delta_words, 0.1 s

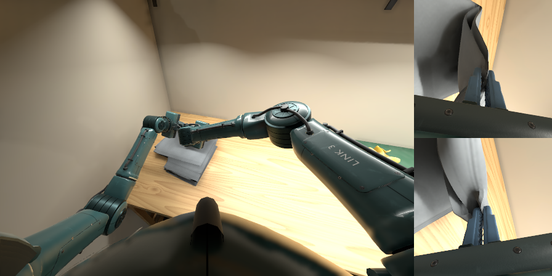R 0 467 495, 32 62 72, 26 -78 57, 4. L -131 461 552, 31 62 72, 26 -78 57, 8. Base. Head 0 45. Camera 1411, 0 71 71, 100 0 0

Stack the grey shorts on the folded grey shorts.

R left 3 down 10 near 12 tipnear 1 ccw 1 close 4 L left 6 down 9 near 15 tipnear 1 ccw 1 tipleft 1 close 4 E500500
